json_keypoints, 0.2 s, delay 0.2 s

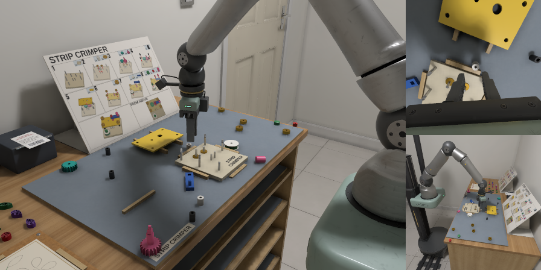R 561 -55 62, -1 0 -100, 44 -90 0, 31. Base. Camera 23 670 486, 51 -74 -43, -82 -57 1
{"arm": {"points": [561.8, -54.7, 181.6, 550.0, -31.6, 61.6, 572.5, -77.5, 61.5]}, "base": [0.0, 0.0, 0.000]}

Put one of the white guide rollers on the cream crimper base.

{"arm": {"points": [577.3, -55.7, 171.0, 576.6, -30.5, 50.9, 577.8, -81.6, 51.1]}}
